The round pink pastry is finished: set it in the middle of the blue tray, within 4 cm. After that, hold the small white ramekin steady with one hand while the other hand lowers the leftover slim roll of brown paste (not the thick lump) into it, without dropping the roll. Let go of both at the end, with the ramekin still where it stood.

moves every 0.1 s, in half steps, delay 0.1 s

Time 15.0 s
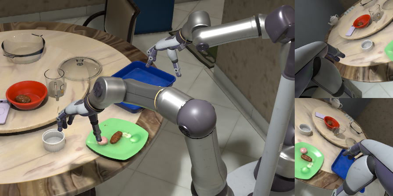C537 R530754634499600501414499551106t516488636i528615637m506616638r482616634 L463759544501600499585499448106t517512636i528385637m505384638r482384634

hold
Lm500501500
Lm500519500r501510502
Lm500542495r504541499
Lm500565476r506570479
Li500501500m500561461r506570459
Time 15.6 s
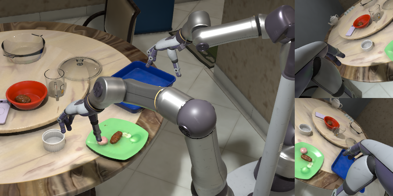C537 R529754634499600501414499552106t516488636i528615637m506616638r482616634 L463759544501600499585499448097t517512636i528385637m506413637r485408636

Lr503544462
hold
Lr500505490
Lm500501498r500504491
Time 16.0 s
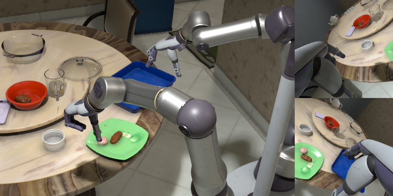C537 R529754634499600501414499552106t516488636i528615637m505616638r482616634 L463759544501600499585499448071t517512636i528386637m506463600r489466596

Rm500498500 Lr500503493
Rm500480500r501490502
Rm500458495r504459498
Rm500435476r506431479
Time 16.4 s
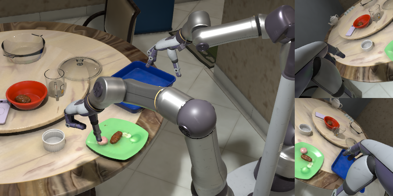C537 R530754634499600501414499552106t516488636i528615637m505611638r483614634 L463759544501600499585499448071t517512636i528386637m506464599r489469589

Rm500440461r505430459
Rr503456463
Rr501481472
Rr500494486
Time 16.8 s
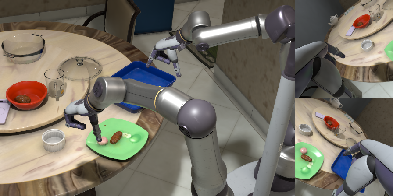C537 R529754634499600501414499552072t517488636i528615637m506539602r489535599 L463759544501600499585499448071t517512636i528386637m506464599r489470588

Ri500499500m500499498r500497492
R485514495500504500500t500506501i499494501
R462536486500512500500t500511501i499488501
R443556478502520500500t500512501i499486501
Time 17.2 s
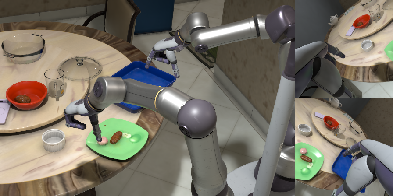C537 R527756633499600500416499554067t517491636i528611638m505537599r489531588 L463759544501600499585499448071t517512636i528386637m506464599r489470588

R433566475502526500500t500512500i499488500
R427570474502530502500t500511500i499490500
R425572473502532502500t500512500i499490500
R429570474502534502500t500511500i499489500
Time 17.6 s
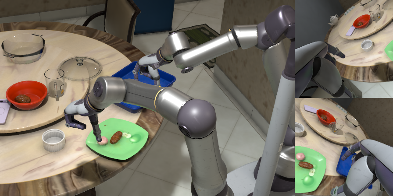C537 R512770628500600501428499569044t517506637i527596639m505537599r489531588 L463759544501600499585499448071t517512636i528386637m506464599r489470588

R426570471502536502500t500503500i500498500m500499499r500500499
R428570472502536502500t500508499i499494499m500498496r500499496
R428570472502534502500t500502500i500498500m500499500r500499500
R429570474502534500500i500496500
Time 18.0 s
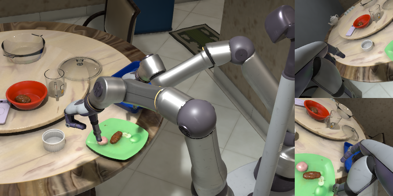C537 R496786622500600501449498586031t517515637i526588638m505535596r489530586 L463759544501600499585499448071t517512636i528386637m506464599r489470588

R429570474502534500500t500507500i499491499m500499498r500499498
R430574472502532502500t499500500i500501500m500501501r500501501
R431576474502530502500t500499500i500502500
R445578479502526500500
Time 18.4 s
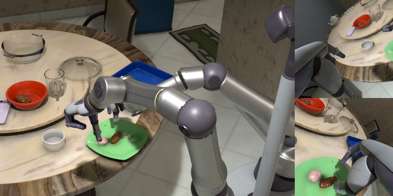C537 R481801616500600502472498596025t516518637i525583638m505535597r489530586 L463759544500600499585499448071t517512636i528386637m506464599r489470588

R460582483500520500500
R477558490500512502500
R490526498
hold
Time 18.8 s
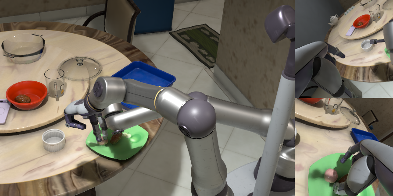C537 R474815613500600502485498599030t517515637i526587638m506536598r489531588 L463759544501600499585499448071t517512636i528386637m505464599r489470588

R498498500502500500500
hold
R500500500
hold
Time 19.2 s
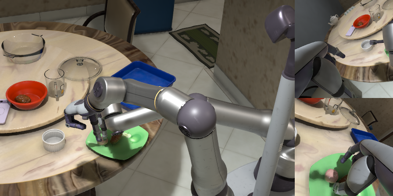C537 R473815613500600503485497599030t517515637i526587638m505536598r489531588 L463759544501600499585499448071t517512636i528386637m505464599r489470588

hold
R498514500
R496536499
R496548499
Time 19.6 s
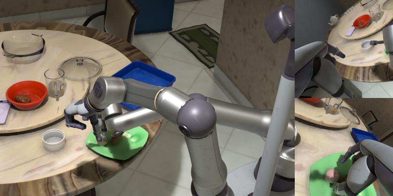C537 R473818613500600503485497599030t517515637i526587638m506536598r489531588 L463759544501600499585499448071t517512636i528386637m505464599r489470588

R498542500
R498534500
R500528500
R500518500
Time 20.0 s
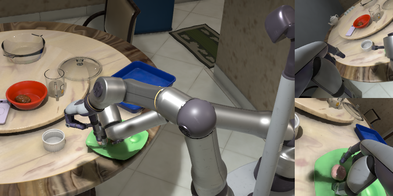C537 R473826613500600503485497599030t517515637i526587638m505536598r489531588 L463759544501600499585499448071t517512636i528386637m505464599r489470588

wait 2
Rt501501500i500499500
Rt500506500i499494500
Rt501512500i499488500
Rt501503500i500497500m500500499r500500499
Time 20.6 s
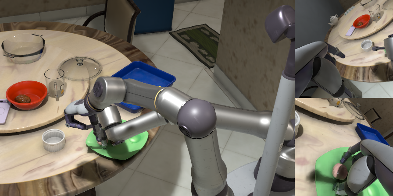C537 R473827613500600502485498599028t516516637i526585638m505536598r489531588 L463759544501600499585499448071t517512636i528386637m506464599r489470588

Rt501504499i500496499m500498496r500499496
Rt500504499i500497499m500498495r500498495
Rm500498495r500499495
Rm500498495r500499495
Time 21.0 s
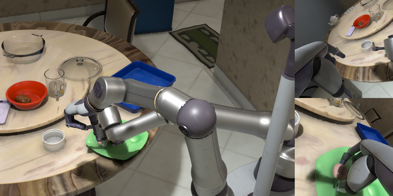C537 R473828613500600503485497599016t517524636i525578638m505535595r489530585 L463759544501600499585499448071t517512636i528386637m505464599r489470588

Rm500499496r500499496
Ri500498500m500499496r500499497
Rr500500498
Rt500502500
Ri500498500
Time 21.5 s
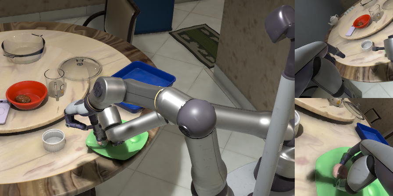C537 R473828613500600503485497599011t517527636i525575638m506533589r489529579 L463759544501600499585499448071t517512636i528386637m505464599r489470588

hold
Rt500502500i500498500
Rt500502500i500498500
Rt500503500
Ri500498499
Ri500497499
Rt500502500
hold
hold
Rt500502500
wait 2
R500494500
R500486500i500499500m500500501
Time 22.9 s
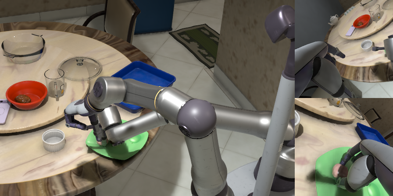C537 R473828613500600503485497599006t517530637i524572637m506533589r489529579 L463759544501600499585499448071t517512636i528386637m505464599r489470588

R500476500t500501500m500501502r500500502
R500470500t500499500i500500501m500501503r500500503
R500462500m500501503r500500504
R500462500m500501503
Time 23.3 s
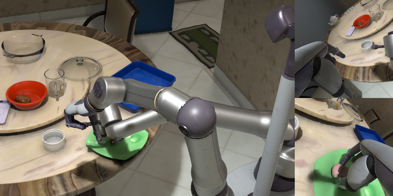C537 R473823613500600503485497599007t517530637i524572638m506534590r489529580 L463759544501600499585499448071t517512636i528386637m505464599r489470588

R500474498t500501500i500499500m500501503r500501503
Rm500501503
R500498500r500501502
hold
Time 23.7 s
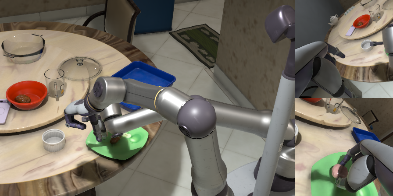C537 R473818613500600503485497599008t517529637i524572638m506535594r489530584 L463759544501600499585499448071t517512636i528386637m505464599r489470588

Rm500500501r500500501
R501498504r500500501 Lt500497501i499506501
R505488519 Lt500492501i499511501
R510478538 Lt500489501i499514501
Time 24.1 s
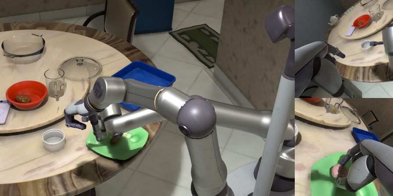C537 R473818613500600503485497599008t517529637i524572638m506535595r489530585 L463759544501600499585499448070t517512636i528387638m505464599r489470588

R519470558500498500500m500501501 Lt500488500i499512500
R524468575502496500500 Lt500489500i499511500
R527472584502496500500r500500501 Lt500489500i499511500
R529480592502496500500 L501504504t500487500i499511500
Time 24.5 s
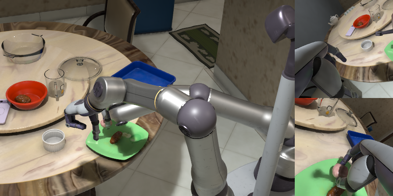C537 R477812625499600504483496599008t517529637i524572638m506536596r489530585 L463759544501600499585499448048t517498637i527403638m505464599r489470588

R531486596502496502500 L510518528500498500500t500488500i499511500
R531494596502496502500 L515536555500496500500t500489500i500505500
R531498596504494501500 L520550574500494500500t500497500i500504500
R531500596504494501500 L525556583502494500500t500498500
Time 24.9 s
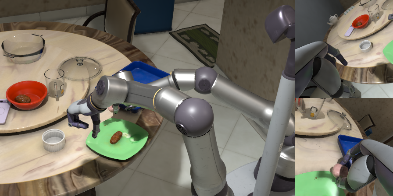C537 R483809646499600505480495598008t517529637i524572638m505536596r489530586 L465763550501600499586499449028t517484637i525416638m506464599r489470588

R530498598502496500500 L526558587502492502500t500498500
R530500598502496500500 L526558587502492502500t500493499i499510498m500501498r500500498
R529500594504494503500 L525556583502492500500t500499500i500501500m500501500r500499500
R531500596504494503500 L526556585502490500500t500499500m500500501r500500501
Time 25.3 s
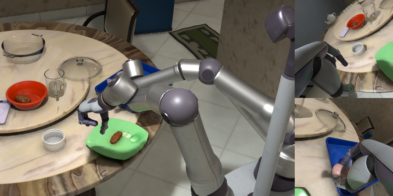C537 R490809667499600507476493597008t517529637i524572638m505536596r489530586 L470775568499600499589500454023t517481637i525419638m505464598r489470588

R531500596502496500500 L526556585502490500500m500499501r500500501
R530502598502496500500 L526558587502492500500
R531510594504496501500 L524558587502492500500
R530520590504496503500 L524556585502490500500
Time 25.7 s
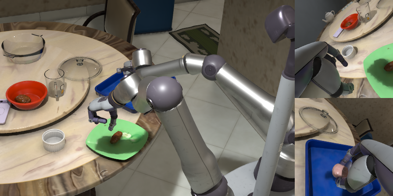C537 R497809688498600508473491596008t517529637i524572638m506536596r489530586 L476787587499600499591501460022t517480637i525418638m506464599r489469588

R525538581502496502500 L526558587502490500500
R518554562502496500500 L524558585502492502500
R508558536 L523562583502492502500
R504552515 L524566577502492500500
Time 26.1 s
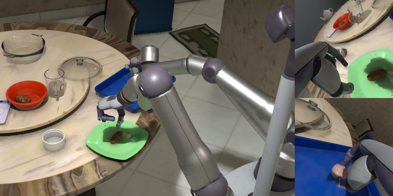C537 R502816705497599510470490595008t517529637i524572638m506536596r489530586 L482800606498600500594502466023t517480637i525418638m505463599r489469588

R499542504 L518570560
R500532502 L512568540502496502500
R500518500 L505542519
L501514504500500500500
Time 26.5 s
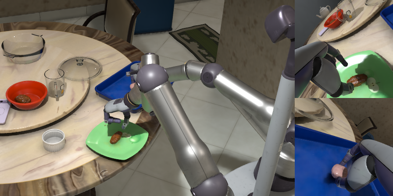C537 R503826707497599510469489595008t517529637i524572638m505536596r489530586 L486815619498600500596502470023t517480637i525418638m505463599r489469588

hold
L500500500
hold
Rt500498500i500502500
Rt500493500i501507500m500500501r500501501
Rt500490500i501511500m500500502r500501502
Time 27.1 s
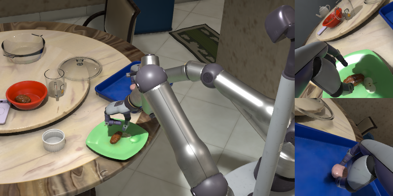C537 R503827707497599510469489595008t517529637i524573638m506536596r489530586 L486817620498600500596502471023t517480637i525418638m505463599r489469588

Rt500491500
hold
hold
hold
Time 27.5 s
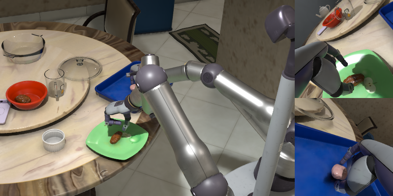C537 R503827707497599510469489595023t516520637i525583638m505536598r489531588 L486817620498600500596502470023t517480637i525418638m506463599r489469588

R500496500 L500504500
R500478500 L502524498500502500500
R500454500 L503546496500504500500
R500434500 L503550496
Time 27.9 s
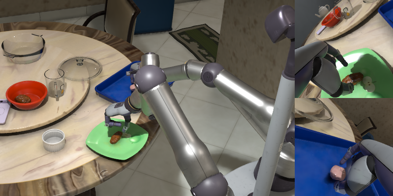C537 R503823707497599511469489595024t516519637i525583638m505536598r489531588 L486820619498600500595502470023t517480637i525418638m505463599r489469588

R500428500 L502542498
R500428500 L500534498
R500440498 L500526500
R500464498 L500512500
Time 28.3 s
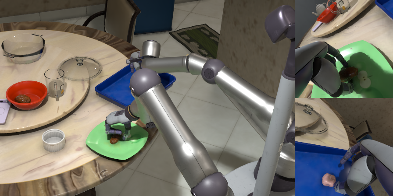C537 R503808707496599511469489595024t516519637i525584638m505536598r489531588 L487829619498600500595502469023t517480637i525418638m506463599r489469588

R500488500 L500506500
Lt501500500
hold
R500500500
Rt500496501i500505501m500503505r500500501
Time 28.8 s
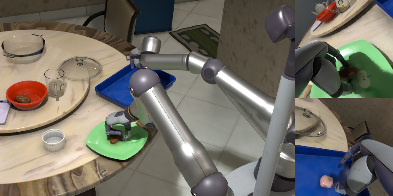C537 R503805707497599511469489595024t516519637i525584638m506536598r489531588 L487829619498600501595502469023t516480637i525418638m505463599r489469588

Rt500487502i501514502m500517522r500506514
Rt500477501i502525501m500546537r498527536
Rt500474498i502525498m500565533r496559545
Rt500481497i502516498m500563518r494571532
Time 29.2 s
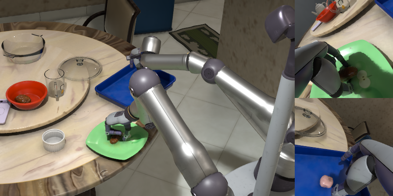C537 R503805707497599511470489595064t516502639i527602640m505563628r488544613 L487829619498600501595502469023t516480637i525418638m506463599r489469588

Ri501508497
Rm500518500
Rr499515498
Rm500502500 Lt501498501i500504500
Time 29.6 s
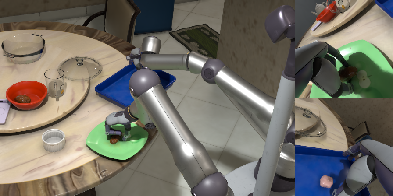C537 R503805707497599511470489595106t516488636i528614637m505614638r483607635 L487829619498600501595502469023t516480637i525418638m506463599r489469588

Rr499507499 Lt501492501i499509500
Lt501488500i499513500
Lt500487500i499506500
Lt501492499i500506499
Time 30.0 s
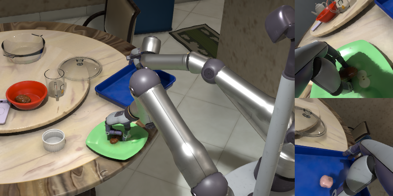C537 R503805707497599511470489595106t516488636i528615637m506616638r482616634 L487829619498600501595502469014t516476638i524428639m506463599r489469588

Lt501493499
Lt501497499
Lt501496499m500501498r500501498
Lm500502497r500501497
L500498500i500502500m500502496r500501496
L500490500
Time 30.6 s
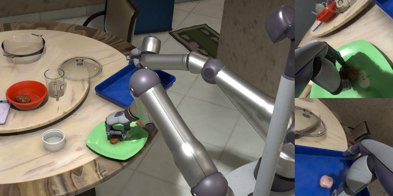C537 R503805707497599511470489595106t516488636i528615637m506616638r482616634 L487829619498600501595502469007t517471637i524430638m505465597r489470586

L498478500t500498500
L498470500t500498500m500500499r500500499
L500462500
L502462500t500497499i500502499
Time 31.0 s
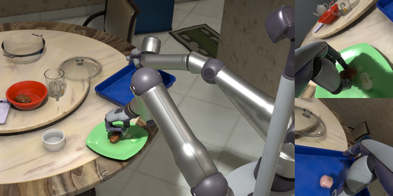C537 R503805707497599511470489595106t516488636i528615637m505616638r482616634 L486824619498600501595502469006t517471637i524431638m506465594r489470584

L502474500i500503499
L500490500
Lt500498500
hold
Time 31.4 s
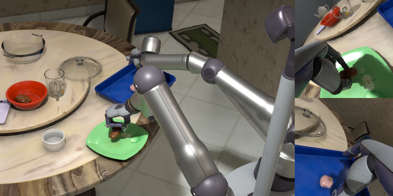C537 R503805707497599511470489595106t516488636i528615637m506616638r482616634 L487820619498600501595502469005t517470636i524432638m506465594r489470584

L498498500500500498500
L485486495499502492500
R497500495 L469470493501502484500
R481498470499500504500 L451456488504502478500
